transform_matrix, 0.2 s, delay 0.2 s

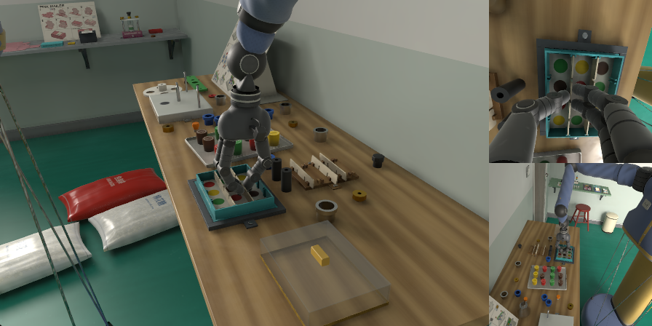R 517 -319 38, -8 3 -100, -95 30 8, 1, tips 0 -12 176, 15 12 178, -15 11 178. Camera 92 -931 460, 52 73 -45, 80 -60 -4
matrix: -0.297 -0.952 -0.078 0.517 -0.955 0.295 0.026 -0.319 -0.002 0.082 -0.997 0.038; gripper: 0.001; thumb: 0.000 -0.012 0.176; index: 0.015 0.012 0.178; middle: -0.015 0.011 0.178

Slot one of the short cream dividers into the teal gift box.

matrix: -0.297 -0.952 -0.078 0.517 -0.955 0.295 0.026 -0.320 -0.002 0.082 -0.997 0.043; gripper: 0.006; thumb: 0.000 -0.015 0.176; index: 0.015 0.013 0.178; middle: -0.015 0.014 0.178
